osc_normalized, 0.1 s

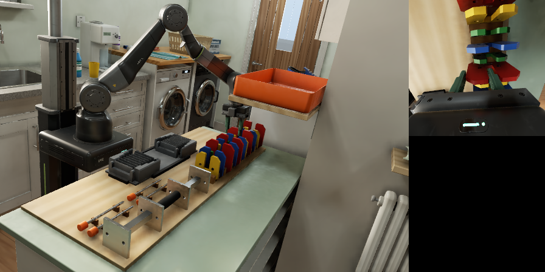R 527 365 110, 8 0 -100, 100 -1 8, 50. Base. Camera 1011 -914 573, -41 84 -35, 87 48 14

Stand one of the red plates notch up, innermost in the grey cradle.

[0.000, 0.000, 0.000, 0.000, 0.000, 0.000, 0.28, 0.000, 0.000, 0.000]
